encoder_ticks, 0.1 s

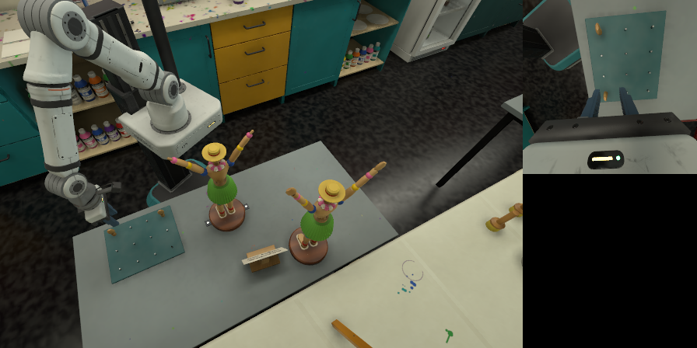R joints 69 30 119 6 34 41, 230 -407 862, 4 8 -100, 90 -44 0, 35. Torso joints 487. Base. Camera 843 -414 1662, -35 46 -82, 79 61 1
2835,2392,3404,2121,2438,2518,35,487,0,0,2048

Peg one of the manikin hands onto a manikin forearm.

2867,2456,3393,2069,2357,2530,35,487,0,0,2048
